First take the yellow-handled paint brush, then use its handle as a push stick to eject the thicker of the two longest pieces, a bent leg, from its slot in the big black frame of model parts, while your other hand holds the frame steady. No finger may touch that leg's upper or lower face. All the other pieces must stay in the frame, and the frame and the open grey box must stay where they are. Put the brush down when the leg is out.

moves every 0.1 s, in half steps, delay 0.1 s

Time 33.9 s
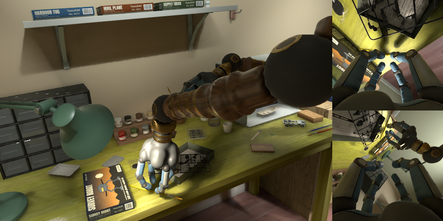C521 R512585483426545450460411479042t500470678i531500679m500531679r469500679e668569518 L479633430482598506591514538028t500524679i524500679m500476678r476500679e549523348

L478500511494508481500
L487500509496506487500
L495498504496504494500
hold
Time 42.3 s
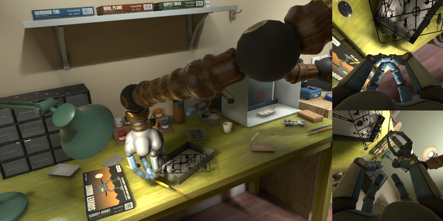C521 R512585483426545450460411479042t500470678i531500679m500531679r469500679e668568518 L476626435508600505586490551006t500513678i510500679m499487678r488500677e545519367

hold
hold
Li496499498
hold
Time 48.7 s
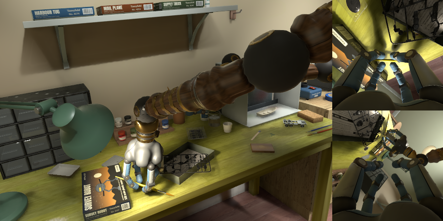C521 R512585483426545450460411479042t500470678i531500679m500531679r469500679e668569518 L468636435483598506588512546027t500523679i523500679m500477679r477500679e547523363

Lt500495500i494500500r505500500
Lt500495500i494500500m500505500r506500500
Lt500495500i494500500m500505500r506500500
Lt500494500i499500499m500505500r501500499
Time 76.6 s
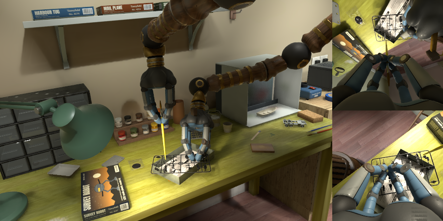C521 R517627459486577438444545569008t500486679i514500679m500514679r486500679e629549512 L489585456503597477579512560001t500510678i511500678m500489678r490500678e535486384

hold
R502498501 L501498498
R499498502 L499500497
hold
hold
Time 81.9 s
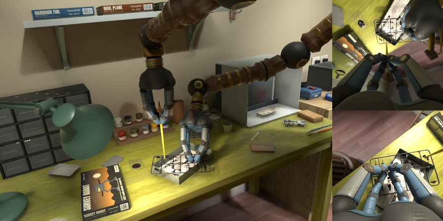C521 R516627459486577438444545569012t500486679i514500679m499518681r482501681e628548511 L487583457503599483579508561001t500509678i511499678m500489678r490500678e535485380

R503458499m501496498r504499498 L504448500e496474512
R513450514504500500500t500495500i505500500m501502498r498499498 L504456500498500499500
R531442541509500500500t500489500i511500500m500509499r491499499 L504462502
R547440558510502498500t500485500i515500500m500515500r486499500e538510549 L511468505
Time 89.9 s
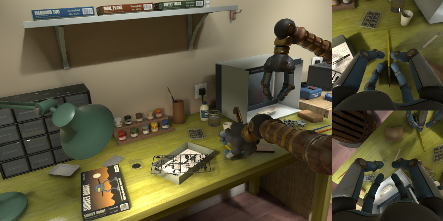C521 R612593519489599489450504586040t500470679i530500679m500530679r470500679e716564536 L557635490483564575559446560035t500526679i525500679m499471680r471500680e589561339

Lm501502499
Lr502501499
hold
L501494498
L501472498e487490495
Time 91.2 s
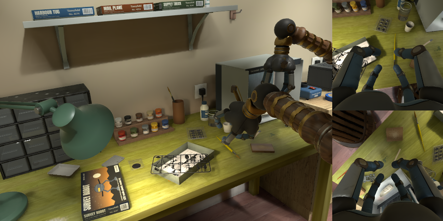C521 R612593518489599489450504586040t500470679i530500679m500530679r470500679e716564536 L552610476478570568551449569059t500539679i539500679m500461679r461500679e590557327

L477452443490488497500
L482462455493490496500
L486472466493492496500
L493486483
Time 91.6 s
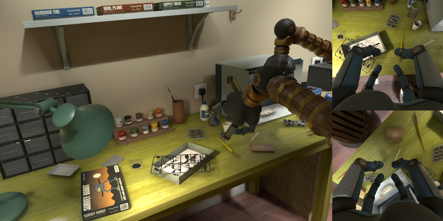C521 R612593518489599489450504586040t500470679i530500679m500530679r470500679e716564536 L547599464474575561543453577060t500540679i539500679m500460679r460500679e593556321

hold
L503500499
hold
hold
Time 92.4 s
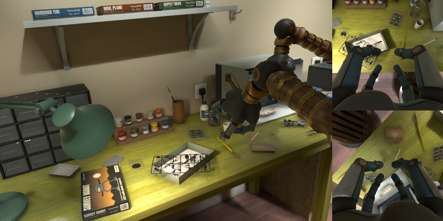C521 R612593518489599489450504586040t500470679i530500679m500530679r470500679e716564536 L546598461473576559541454579060t500540679i539500679m500460679r460500679e593555320

hold
hold
hold
hold
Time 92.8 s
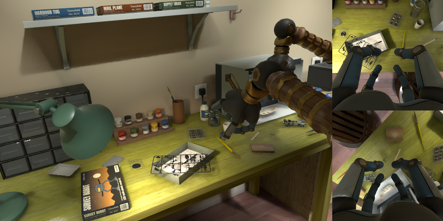C521 R612593518489599489450504586040t500470679i530500679m500530679r470500679e716564536 L546598461473576559541454579060t500540679i539500679m500460679r460500679e593555320

done
